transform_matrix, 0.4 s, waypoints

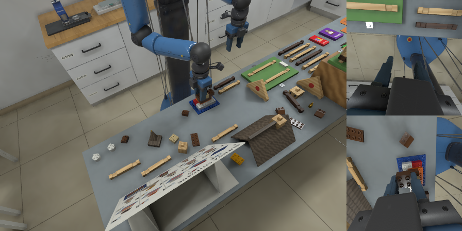R 350 -78 109, 1 0 -100, -99 -13 -1, 30. L 165 213 151, 0 0 -100, 0 -100 0, 50. Base. Camera 864 -356 750, -58 15 -80, 39 92 -11
right matrix: 0.126 -0.992 0.006 0.350 -0.992 -0.126 -0.001 -0.078 0.002 -0.006 -1.000 0.109; gripper: 0.030
left matrix: 1.000 0.002 -0.001 0.165 0.002 -1.000 -0.001 0.213 -0.001 0.001 -1.000 0.151; gripper: 0.050
base: 0.000 0.000 0.000

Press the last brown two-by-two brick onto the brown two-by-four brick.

right matrix: 0.074 -0.997 0.004 0.324 -0.997 -0.074 -0.001 -0.075 0.001 -0.004 -1.000 0.103; gripper: 0.000
